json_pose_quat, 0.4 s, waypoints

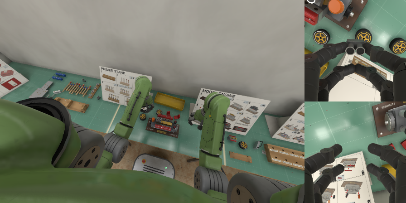R 401 -189 190, 0 -1 -100, 26 97 -1, 38, tips 18 -27 147, 18 27 146, -18 27 147, -18 -27 147. L 430 153 172, 1 0 -100, -52 85 0, 19, tips 18 17 146, 18 -18 146, -18 -6 142, -18 6 142. Base. Camera 98 17 848, 50 13 -85, 26 -97 0
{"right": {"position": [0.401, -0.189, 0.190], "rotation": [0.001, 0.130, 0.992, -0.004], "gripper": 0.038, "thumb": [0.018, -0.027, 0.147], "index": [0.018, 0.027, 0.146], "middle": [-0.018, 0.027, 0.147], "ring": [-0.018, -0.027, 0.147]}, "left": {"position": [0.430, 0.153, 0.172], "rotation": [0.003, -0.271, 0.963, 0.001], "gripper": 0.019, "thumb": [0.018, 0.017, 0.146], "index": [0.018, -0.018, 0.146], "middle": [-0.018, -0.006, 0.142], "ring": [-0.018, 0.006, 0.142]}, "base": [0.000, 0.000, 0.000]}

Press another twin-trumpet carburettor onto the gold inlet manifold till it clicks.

{"right": {"position": [0.401, -0.188, 0.190], "middle": [-0.018, 0.026, 0.147], "ring": [-0.018, -0.027, 0.146]}, "left": {"position": [0.430, 0.108, 0.192], "rotation": [0.002, 0.033, 0.999, -0.002], "gripper": 0.004, "thumb": [0.018, 0.002, 0.140], "index": [0.018, 0.005, 0.137], "middle": [-0.018, 0.003, 0.137], "ring": [-0.018, -0.003, 0.137]}}
